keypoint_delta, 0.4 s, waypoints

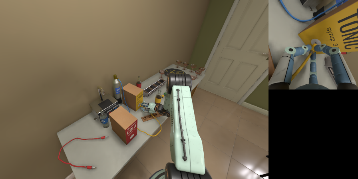R 76 716 662, -71 43 56, 37 -45 81, 11, tips 0 -14 144, 10 6 143, -12 7 144. Base. Head -38 38. Camera 771, 0 62 79, 100 0 0

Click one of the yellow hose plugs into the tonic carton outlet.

R488500509505495508497505491t500518489i480489485m522485483 B500500500
